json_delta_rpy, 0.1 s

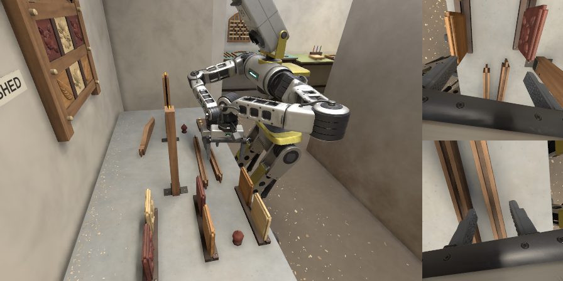R 295 -1 81, 0 -25 -97, -100 -1 0, 54. L 310 301 223, 0 0 -100, 98 -18 0, 110. Base. Camera 509 930 695, -19 -83 -53, -98 21 3

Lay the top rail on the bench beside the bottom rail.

{"right": {"position": {"x": 4.4, "y": -15.0, "z": 4.1}, "rotation": {"roll": 1.6, "pitch": -0.3, "yaw": 0.0}}}
